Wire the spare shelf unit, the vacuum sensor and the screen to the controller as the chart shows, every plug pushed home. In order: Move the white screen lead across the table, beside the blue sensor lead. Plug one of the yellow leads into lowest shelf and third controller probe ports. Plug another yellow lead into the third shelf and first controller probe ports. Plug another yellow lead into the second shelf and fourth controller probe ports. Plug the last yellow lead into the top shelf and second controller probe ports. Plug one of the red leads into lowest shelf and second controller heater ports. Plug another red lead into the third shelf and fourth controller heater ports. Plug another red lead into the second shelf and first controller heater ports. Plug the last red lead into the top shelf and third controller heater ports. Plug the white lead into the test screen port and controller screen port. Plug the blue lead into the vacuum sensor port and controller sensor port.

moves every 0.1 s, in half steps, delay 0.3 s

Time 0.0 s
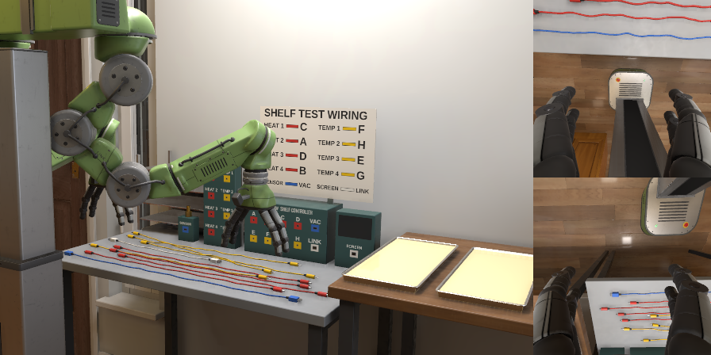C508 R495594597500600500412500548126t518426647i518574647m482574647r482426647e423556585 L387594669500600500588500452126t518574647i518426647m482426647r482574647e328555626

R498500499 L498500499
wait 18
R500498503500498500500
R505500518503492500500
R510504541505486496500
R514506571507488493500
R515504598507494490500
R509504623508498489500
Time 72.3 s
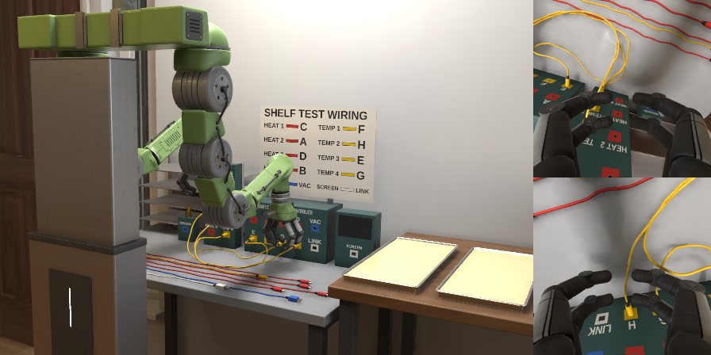C508 R514624706507599507432500573024t518480631i518520631m482520630r482480630e474581637 L440590746507599511401505513024t518520631i518480631m482480630r482520631e393561685

R471500475498546503500i500501500r500499500 L405504507501442496500e465504473
R472502478499546504500m500501500r500499500 L402514507500442497500t500501500i500499500m500499500r500501500
R470506477499546504500 L399532508498444499500
R470504477499546504500 L399548505496448499500
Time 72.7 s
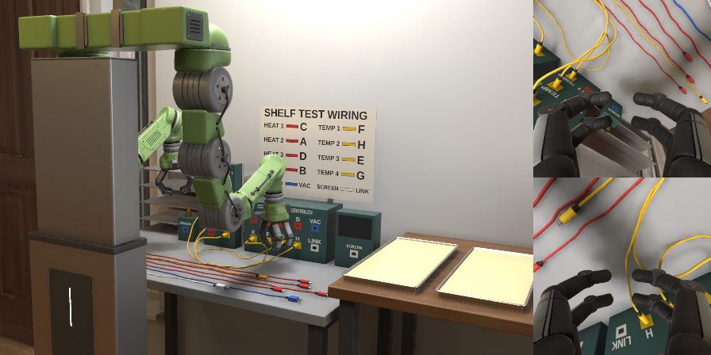C508 R509624702507600503460500592026t519479631i518521631m482521630r482479631e471583634 L421590748506599512404509472026t518521630i518479631m482479631r482521631e384560678

R469508474498544503500e489500478 L404568501494456501500
R467510470499544504500t500499500i500501500m500501500r500499500e487500474 L409580498493462503500
R464512465499546504500 L413588495492466501500
R460514463499546504500 L417590496492468501500
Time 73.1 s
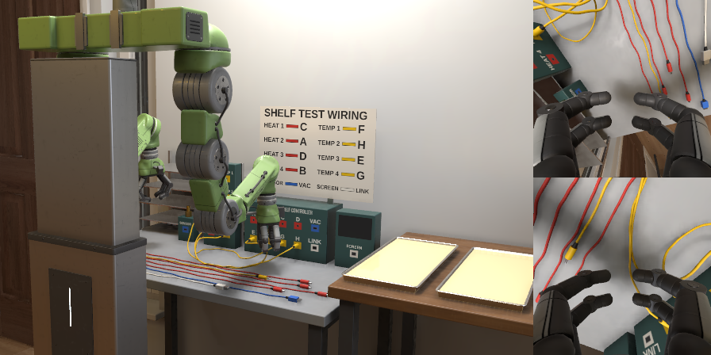C508 R503626697505600501491500600026t519479631i518521631m482521631r482479631e468584629 L400600749503599511421509439027t518522630i518478631m482478631r482522631e378565673

R455520456500546503500 L419592494492470501500
R453524452502544504500 L420590496492472501500
R455524452500540503500 L427582496493474503500
R463520459500532503500 L439568497494478501500
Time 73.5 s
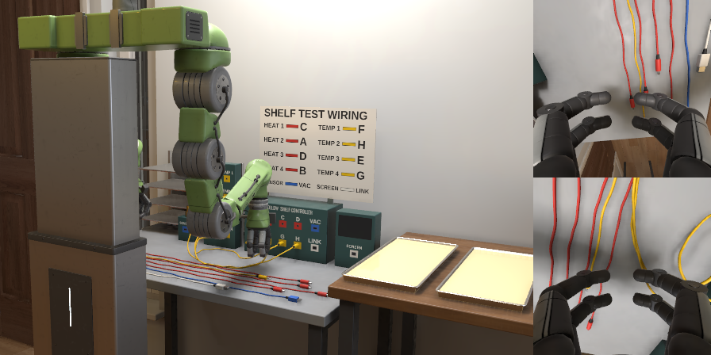C508 R496628691503600499520500598028t519478631i518522631m482522631r482478631e466585624 L385616749501600506435505424027t518522630i518478631m482478631r482522631e376571671

R475514473500522503500 L461544497497486500500
R489508485 L480520498499494502500
R496502495500504500500 L494506498
R498500496500502500500 L498502499
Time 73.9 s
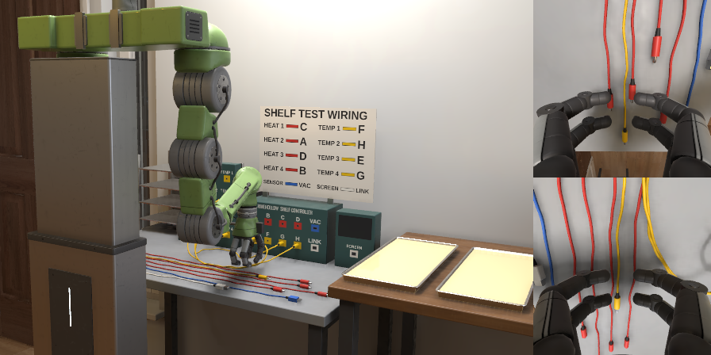C508 R487633682501600500545500589028t519478631i518522631m482522631r482478631e461586612 L371632748501600500450500414027t518522630i518478631m482478631r482522631e375576671

R500500497
hold
hold
hold
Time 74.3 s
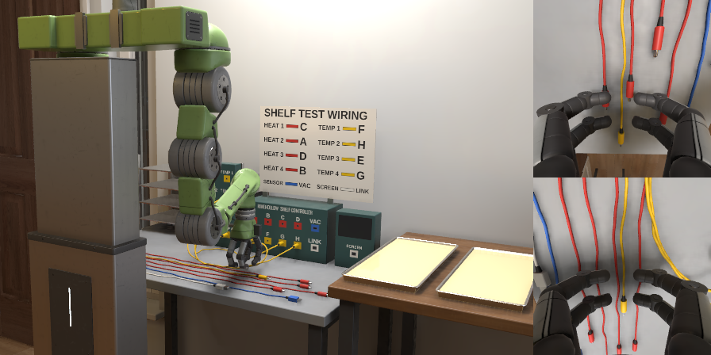C508 R486633681500600500548500588028t519478631i518522631m482522631r482478631e460586610 L370634748500600500451500413027t518522630i518478631m482478631r482522631e375576671

hold
hold
R501500498 L502498497
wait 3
R518506488498502503500t500505500i500495500m500495500r500505500 L478506511t500499500i500501500m500501500r500499500
R536512479494502505500 L454512524t500497499i500505498m500505498r500495498
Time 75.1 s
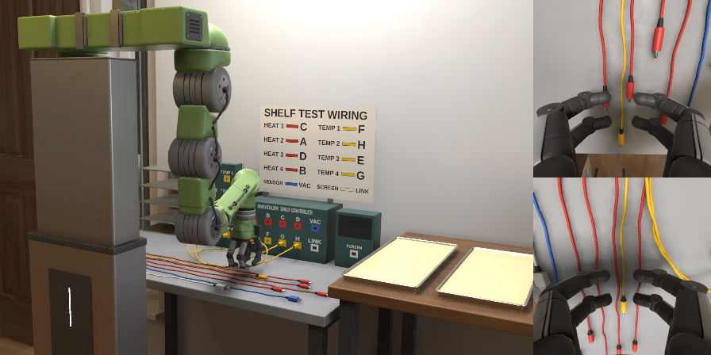C508 R487634681500600500548500588028t519478631i518522631m482522631r482478631e460586610 L370634748500600500451500413027t518522630i518478631m482478631r482522631e375576671

R541516480491502506500t500501500i500499500m500499500r500501500 L442516530t500497500i500503500m500502500r500498500
R533518484492502504500t500502499i500496498m500496498r500504498 L445516530t500498500i500503499m500503499r500497499
R520518489t500499500i500499500m500498500r500502500 L462520520t500495498i500507497m500507497r500493497
R509516494t500500499i500497499m500497499r500503499 L478520511t500501500i500501500m500501500r500499500
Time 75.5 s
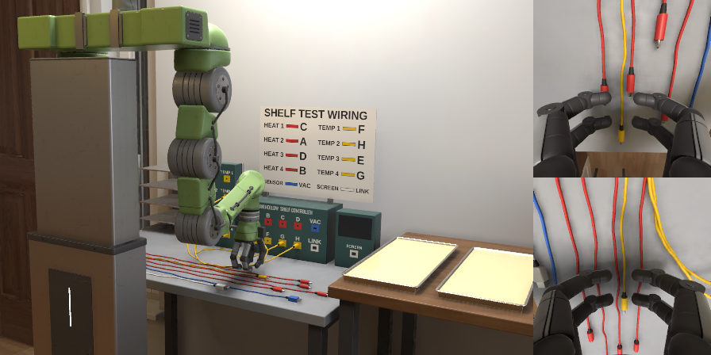C508 R491635679497600497549504587020t519482631i518518631m482518631r482482631e460586612 L364635751500600500451500413023t518520630i518481630m482481630r482519630e374576676

R503514495t500504498i500492497m500492497r500508497 L492518501t500497499i500506498m500505498r500494498
R501514496t500501500i500499500m500499500r500501500 L498514499t500501501i500497502m500497502r500503502
Rt500501501i500502501m500502501r500498501 L500508497
Rm500504502 Lt500502501
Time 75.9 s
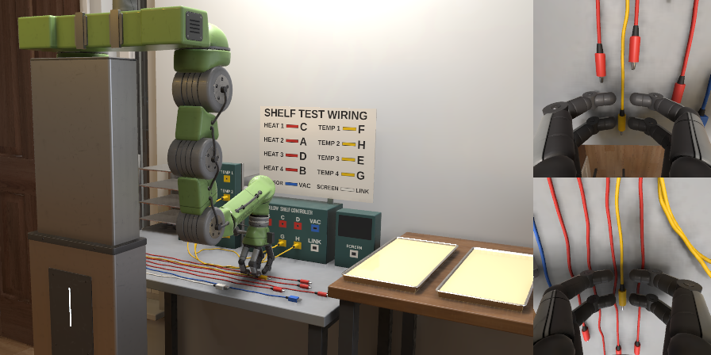C508 R495639677496600494549507587019t519482630i518517630m482516630r482484630e461586613 L357639755500600499451500413016t518517629i518485629m482485628r482515628e372577679

hold
Rt500503500i500498501m500498501r500502501 Lt500497501i500502501m500502501r500498501
Rt500506500i500496501m500496501r500504501 Lt500494501i500504501m500504501r500496501
Ri500495500m500496500r500504500
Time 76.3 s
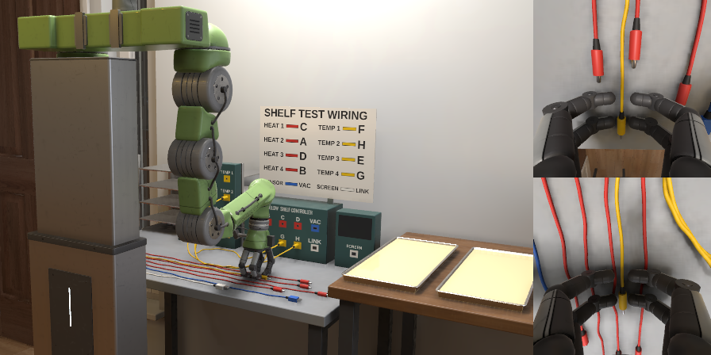C508 R495640677496600494549507587017t519484630i518516630m482516630r482484630e461586613 L357641755500600500451500413018t518518630i518483630m482483630r482517630e372577679

Rt500504500i500495500m500495500r500505500 Lt500496500i500505500m500505500r500495500
Rt500503500i500495500m500495500r500505500 Lt500497500i500505500m500505500r500495500
Rt500503500i500495500m500499500r500501500 Lt500497500i500505500m500505500r500495500
Rt500503500i500495500m500501500 Lt500497500i500505500m500499500r500501500
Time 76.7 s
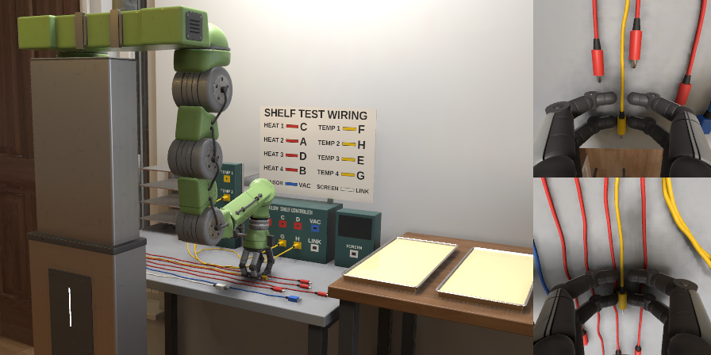C508 R495640677496600494549507587009t519489631i518513631m482513631r482487631e461586613 L357641755500600500451500413011t518513631i518486631m482486631r482514631e372577679

Rt500504500i500495500r500499499 Lt500496500i500505500m500499500r500501500
Rt500504500i500495500 Lt500496500i500505500
Rt500500499i500494499 Lt500496500i500505500
Rt500502498i500496497m500497498r500503499 Lt500500499i500502499m500501499r500499499
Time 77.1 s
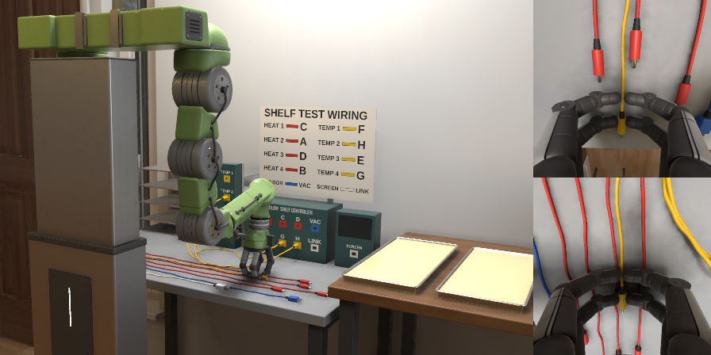C508 R495640677496600494549507587000t519492631i518507631m482512631r482488631e461586613 L357641755500600500451500413001t518509631i518492631m482487631r482512631e372577679

Rt500506496i500491494m500491495r500509496 Lt500496497i500507496m500507497r500493497
Rt500510494i500486490m500486492r500514493 Lt500493494i500513492m500513493r500488493
Rt500511493i500485489m500486492r500514492 Lt500490493i500516490m500515491r500485491
Lr500486492
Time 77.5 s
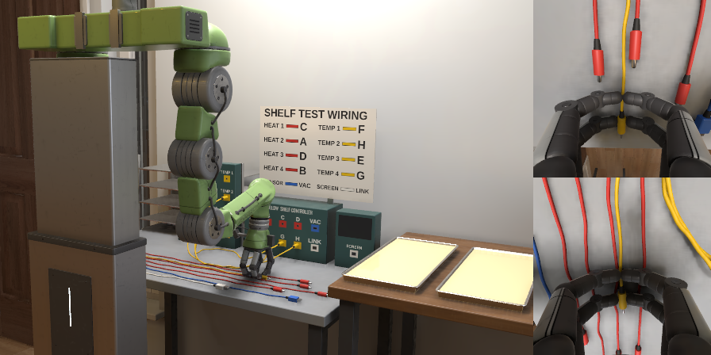C508 R495640677496600494549507587000t519492631i518506631m482512630r482488630e461586613 L357641755500600500451500413000t518508631i518493631m482487631r482513631e372577680

Li500514491
hold
Ri500485490
hold
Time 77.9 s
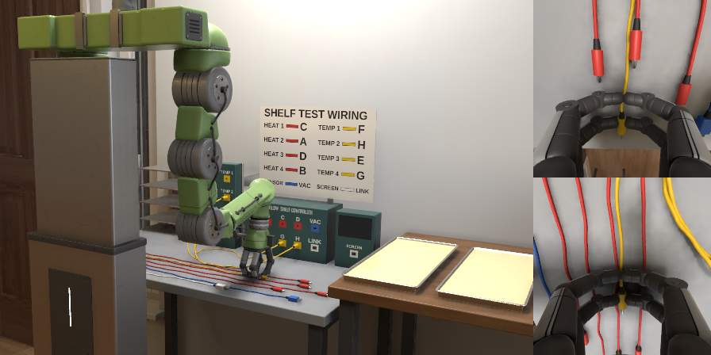C508 R495640677496600494549507587000t519492631i518506631m482511630r482489630e461586613 L357641755500600500451500413000t518508630i518494630m482489630r482511630e372577679

hold
R500492497 L501488498
R500482497500498500500 L502472497500504500500
R495470497500486500500 L511452491502518501500
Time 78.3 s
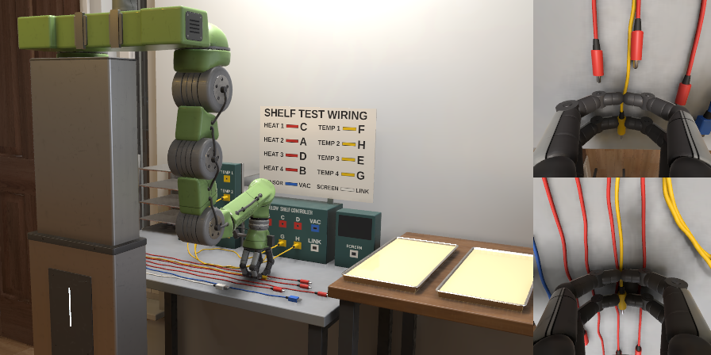C508 R495640677496600494549507587000t519492631i518506631m482511630r482489630e461586613 L357641755500600500451500413000t518507630i518494630m482489630r482511630e372577679

R491464499501472498500m500486492 L524442483502532501500
R489464502501464496500 L549438478502538501500
R491464506501460496500 L573438480500540503500
R496466517500458497500 L590442480502540504500
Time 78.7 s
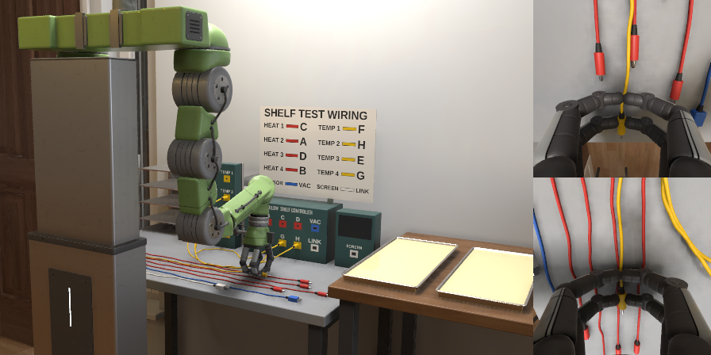C508 R494636677496600494543507590000t519493631i518506631m482511630r482489630e461586613 L358635754500600500444500417000t518507630i518494630m482489630r482511630e373576677

R502466528501456498500 L599444481502540501500
R511468540502458497500 L600446482502540501500
R516468547502458497500 L599444484502540501500
R515470549502458497500e512496528 L599446481502540501500e510472500
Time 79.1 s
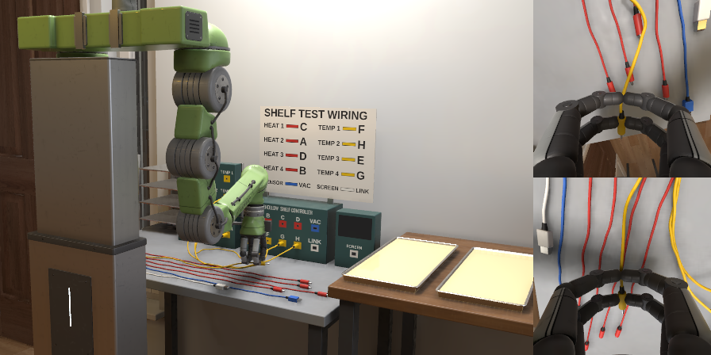C508 R493630678501600494520505598000t519493631i518506631m482511630r482489630e461585614 L371624750498600502425500434000t518507630i518494630m482489630r482511630e375574673

R512472550502458497500 L599444481501540498500
R506478551502458497500 L597444480501540498500
R499482553502458497500 L597444483503540500500
R492488553504458498500 L599444484503540500500
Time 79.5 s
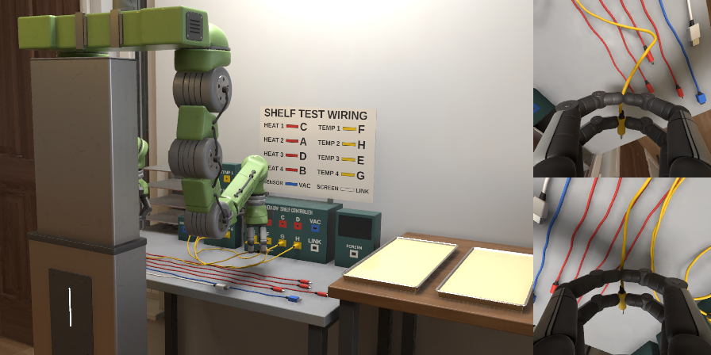C508 R496623689505600497486504599000t519493631i518506631m482511630r482489630e465583624 L394611747497600505408499460000t518507630i518494630m482489630r482511629e378568672

R489494554504458498500 L599444484501538498500
R484498555506458499500 L596444484501538498500
R481502555507458497500 L596444484503540500500
R482508553507458497500 L596444484504540498500
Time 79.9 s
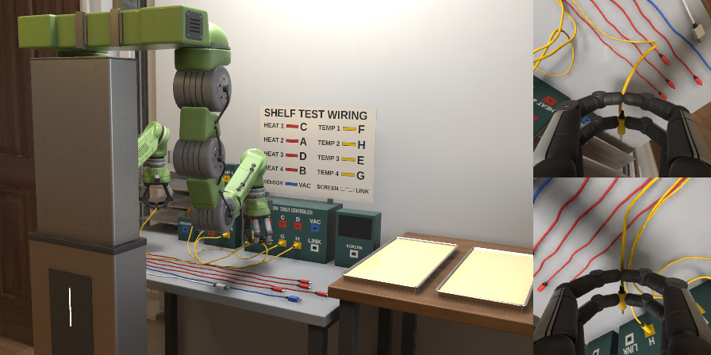C508 R496620699507600499461503592000t519493631i518506631m482511630r482489630e467582630 L412601744498600508401499484000t518507630i518494630m482489630r482511629e381564674

R487514554506458499500 L596444484502540497500
R499520550504464501500 L595444486502540497500
R508526545504470501500 L595448490502538497500
R514530536504474498500 L585466503502534497500
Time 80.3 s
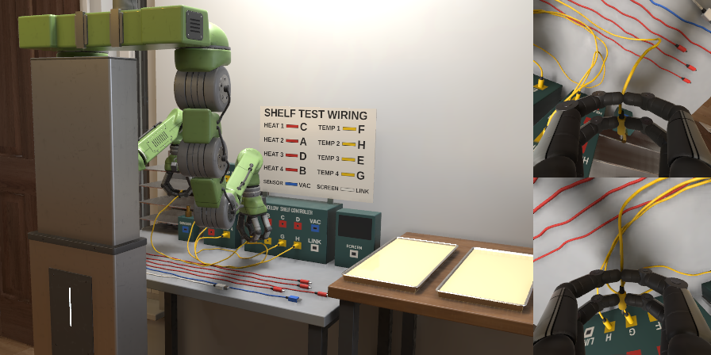C508 R492621711508600505435502576000t519493631i518506631m482511630r482489630e468581637 L432590742500600510401499512000t518507630i518494630m482489630r482511629e388557679

R516530533504476498500 L571484520501530498500e549480534
R515524527503480500500 L550502530501522498500e537490531
R512520521504484501500e506502512 L533510530502514497500e526498526
R506510512503490500500e504494508 L514510522502508497500
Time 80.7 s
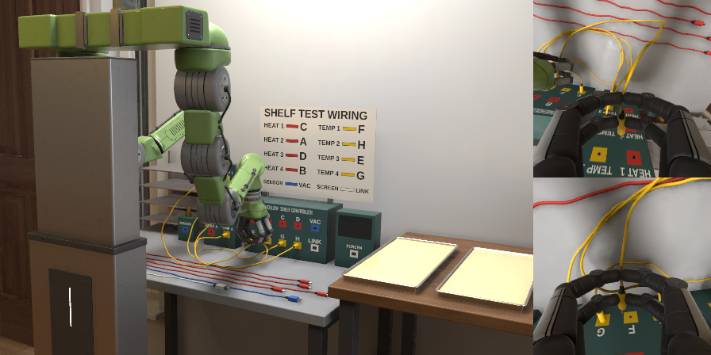C508 R493626721506599508419501559000t519493631i518506631m482511630r482489630e469580643 L451581740504599510408500538000t518507630i518494630m482489630r482510629e398550685

R501504506 L505504511
R499500502
L498500499
R501500498502498501500
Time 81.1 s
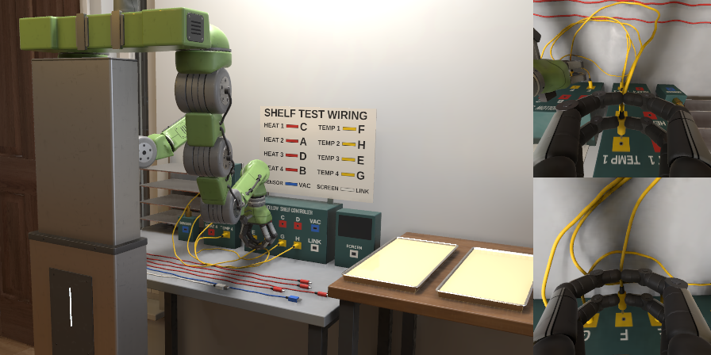C508 R496631726505599510413500549000t519493631i518506631m482511630r482489630e471579646 L460582746506599510413500549000t518507630i518494630m482489630r482510629e404548690

hold
hold
R498498499
hold
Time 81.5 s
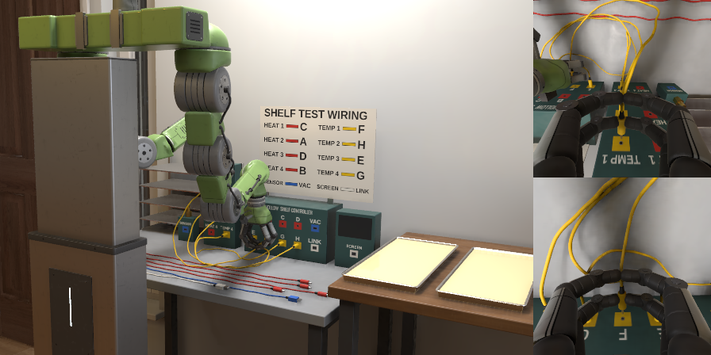C508 R496631726505599511412499548000t519493631i518506631m482511630r482489630e471579646 L460582747506599511413500549000t518507630i518494630m482489630r482510629e404548690

hold
L497498498
R498498499
Li500514491
hold
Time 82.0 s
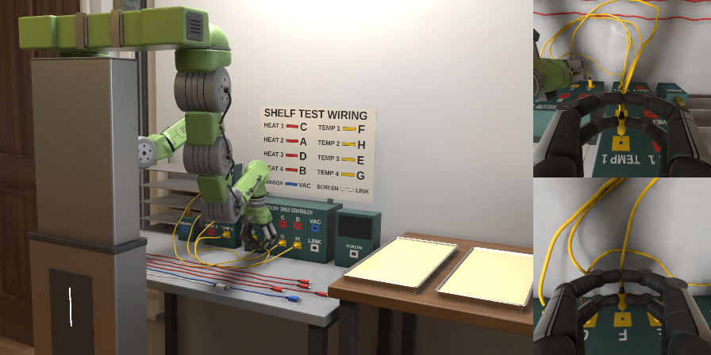C508 R496631726505599511412499548000t519493631i518506631m482511630r482489630e471579646 L460582747506599511413500549000t518508630i518494630m482489630r482510629e404549690

hold
R503498507500502500500i500484489m500485491r500515491 L503500507t500490493i500515490m500514492r500486492
R507498515500504500500 L508500513
R509498516 L509498516
R508496513 L506496512
R505492511501500498500 L504492508
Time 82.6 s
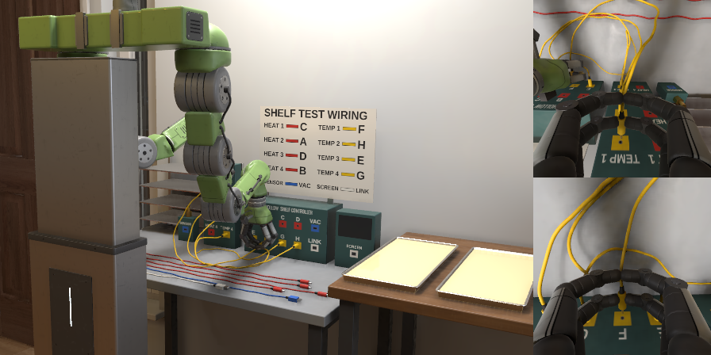C508 R497631728505599511413499549000t519493631i518506631m482511630r482489630e472578648 L460582748506599511413500549000t518508631i518494630m482489630r482510629e405548691

R505490511 L504490508m500515492
R506490512t500511493 L505492513
R510492517 L507496517
R512494521r500516490 L509496518
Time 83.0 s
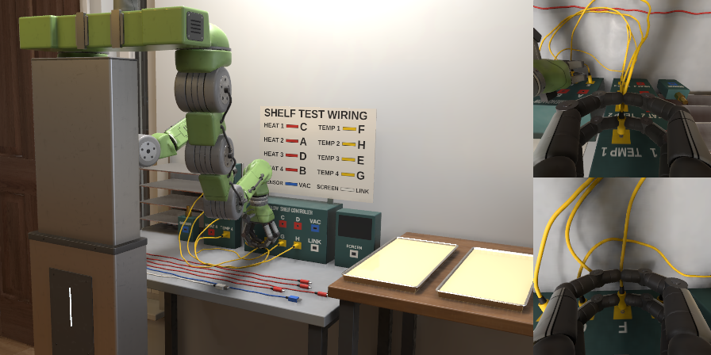C508 R498630730505599511413500549000t519493631i518506631m482510630r482488631e472578650 L462582750506599510413500549000t518508631i518494630m482489630r482510630e406547693

R512494521t500511492i500483489 L510496521
R511494520 L509498518
R509494516 L507498515r500485491
hold
